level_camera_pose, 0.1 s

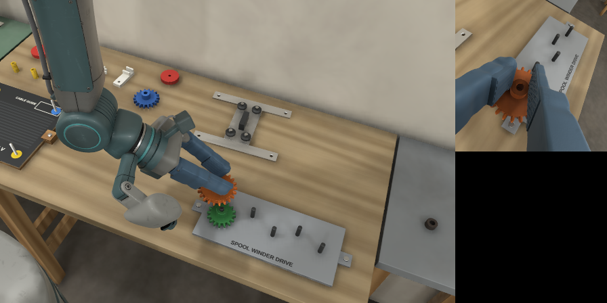R 17 599 403, 80 60 -3, -4 0 -100, 18. Camera 685, 3 78 62, 100 -4 0
R504650351580560497496500400018

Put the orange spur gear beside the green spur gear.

R514651346580560495493500400000
